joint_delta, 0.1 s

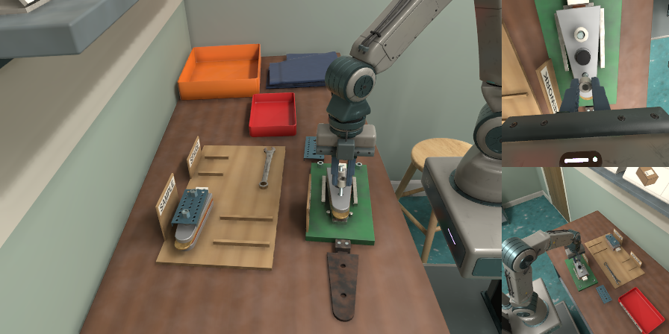R joints 26 12 51 121 -12 52 126, 424 129 90, 0 0 -100, -100 9 0, 18. Torso joints 383. Base. Camera 525 822 617, 11 -81 -58, -99 -8 -7

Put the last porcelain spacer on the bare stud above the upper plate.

R490514492510485482513494 B500500500
